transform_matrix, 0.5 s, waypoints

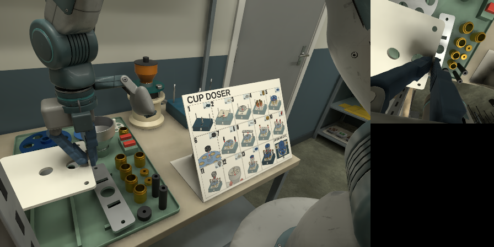R 467 206 158, 0 -1 -100, -8 -100 1, 3. Base. Camera 55 257 483, 69 -52 -50, -56 -82 8
matrix: 0.997 -0.078 0.004 0.467 -0.077 -0.997 -0.006 0.206 0.004 0.005 -1.000 0.158; gripper: 0.003
base: 0.000 0.000 0.000

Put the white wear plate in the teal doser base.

matrix: 0.997 -0.079 0.000 0.469 -0.079 -0.997 -0.002 0.205 0.001 0.002 -1.000 0.158; gripper: 0.000
base: 0.046 -0.019 -0.030
